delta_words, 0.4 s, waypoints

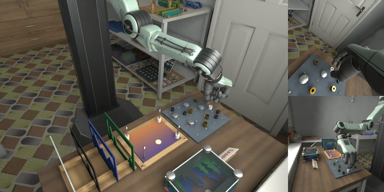R 295 520 648, -1 100 0, 82 1 58, 20, tips 19 36 149, 31 75 150, 8 76 150, -13 49 79. Base. Camera 1304, 0 61 79, 100 -1 0

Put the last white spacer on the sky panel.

R right 7 down 3 away 2 ccw 1 close 1t500500500i500500500m500500500r500500499 B500500500
